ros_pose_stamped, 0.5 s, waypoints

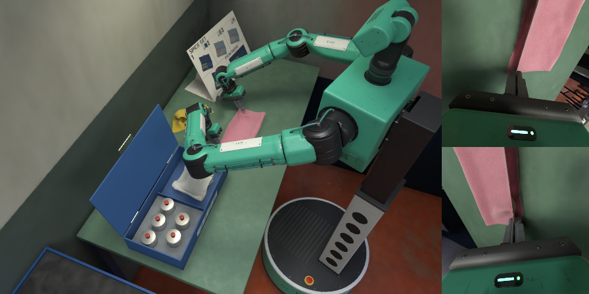R 613 -52 875, -46 -16 -87, 82 29 -49, 2. L 540 204 874, -46 -16 -87, -82 -30 49, 2. Base. Camera -140 946 2135, 41 -46 -78, -75 -66 -1
right_pose: {position: {x: 0.6126, y: -0.0521, z: 0.8750}, orientation: {x: -0.557, y: -0.791, z: 0.206, w: 0.147}}
right_gripper: {position: 0.0018}
left_pose: {position: {x: 0.5402, y: 0.2039, z: 0.8737}, orientation: {x: 0.793, y: -0.555, z: -0.147, w: 0.204}}
left_gripper: {position: 0.0017}
base: {forward: 0.0000, left: 0.0000, turn_left: 0.000}

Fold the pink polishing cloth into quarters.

right_pose: {position: {x: 0.6156, y: -0.0518, z: 0.8713}, orientation: {x: -0.557, y: -0.789, z: 0.213, w: 0.149}}
right_gripper: {position: 0.0000}
left_pose: {position: {x: 0.5430, y: 0.2064, z: 0.8698}, orientation: {x: 0.792, y: -0.554, z: -0.151, w: 0.208}}
left_gripper: {position: 0.0000}
